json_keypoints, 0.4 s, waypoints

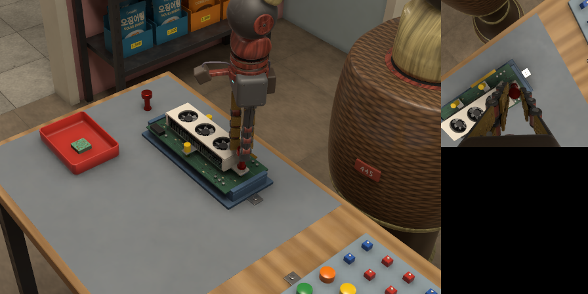R 429 -146 109, 0 0 -100, 60 80 0, 23. Camera 1139 458 885, -56 -52 -64, -70 71 3
{"arm": {"points": [429.3, -146.1, 229.1, 416.6, -163.4, 109.1, 442.3, -129.3, 109.1]}}

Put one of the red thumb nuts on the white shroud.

{"arm": {"points": [428.5, -146.4, 226.1, 419.3, -159.8, 106.1, 439.1, -133.7, 106.2]}}
